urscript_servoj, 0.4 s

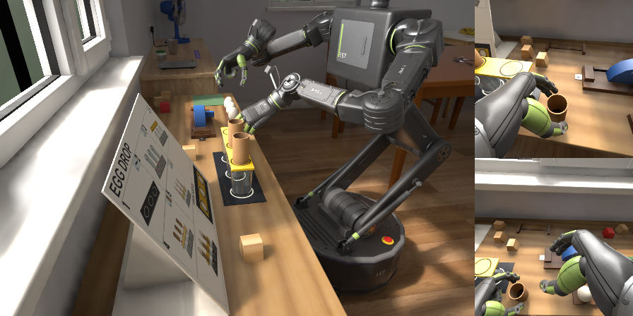R joints 57 41 -50 125 35 -91 102, 505 -116 189, 26 49 -83, 87 -49 -1, 59, tips 15 10 124, 24 84 125, 6 83 125, -10 40 66, -21 39 60. L joints 62 31 -83 111 22 -66 114, 501 -12 58, 13 -55 -82, -97 -25 1, 58, tips 15 -10 124, 24 -84 126, 7 -83 125, -9 -40 66, -21 -39 59. Torso joints 306. Base. Camera 898 934 482, -32 -82 -46, -93 37 -1
servoj([0.9895, 0.7174, -0.8770, 2.1822, 0.6172, -1.5852, 1.7865]) # right
rq_move(100) # right
set_thumb([0.015, 0.010, 0.124]) # right
set_index([0.024, 0.084, 0.125]) # right
set_middle([0.006, 0.083, 0.125]) # right
set_ring([-0.010, 0.040, 0.066]) # right
set_little([-0.021, 0.039, 0.060]) # right
servoj([1.0881, 0.5370, -1.4511, 1.9319, 0.3924, -1.1436, 1.9849]) # left
rq_move(101) # left
set_thumb([0.015, -0.010, 0.124]) # left
set_index([0.024, -0.084, 0.126]) # left
set_middle([0.007, -0.083, 0.125]) # left
set_ring([-0.009, -0.040, 0.066]) # left
set_little([-0.021, -0.039, 0.059]) # left
set_torso([0.306])
set_base([0.000, 0.000, 0.0000])

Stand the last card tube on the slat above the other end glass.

servoj([0.8418, 0.9435, -0.7858, 2.2164, 0.6604, -1.4108, 1.7393]) # right
rq_move(99) # right
set_thumb([0.015, 0.009, 0.124]) # right
set_ring([-0.010, 0.041, 0.065]) # right
set_little([-0.021, 0.039, 0.059]) # right
servoj([1.0863, 0.5362, -1.4512, 1.9267, 0.3908, -1.1394, 1.9833]) # left
rq_move(197) # left
set_thumb([0.015, -0.023, 0.124]) # left
set_index([0.024, -0.070, 0.126]) # left
set_middle([0.007, -0.071, 0.126]) # left
set_little([-0.022, -0.039, 0.059]) # left
set_base([0.000, 0.000, -0.0003])
